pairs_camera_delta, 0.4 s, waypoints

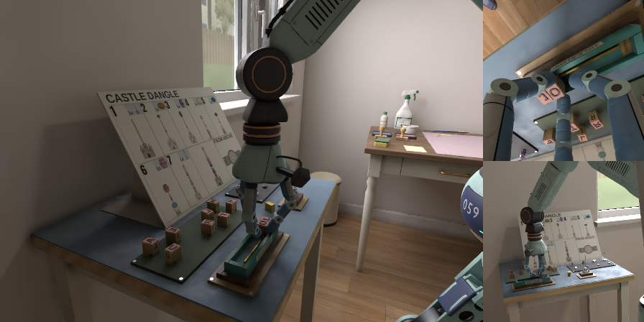R 33 112 493, 1 96 28, -100 2 -6, 21, tips 0 -20 146, 14 8 145, -18 10 146. Camera 296, 1 -96 -28

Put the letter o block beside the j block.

position x=+0 y=+0 z=+0 grip=+1 thumb thumb_x=+0 thumb_y=-1 thumb_z=+0 index index_x=+0 index_y=+0 index_z=+0 middle middle_x=-1 middle_y=+0 middle_z=+0
